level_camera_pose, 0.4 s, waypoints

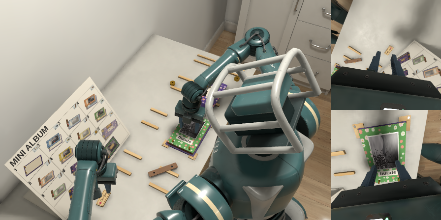R 89 1095 809, 0 100 0, 92 0 -39, 52. L -200 965 479, 0 100 -1, -100 0 4, 30. Base. Camera 1149, 0 77 63, 100 0 0
R522774452500600500592500461052 L450741370500600499400500504030 B500500500

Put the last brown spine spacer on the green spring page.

R514770441500600500599500517033
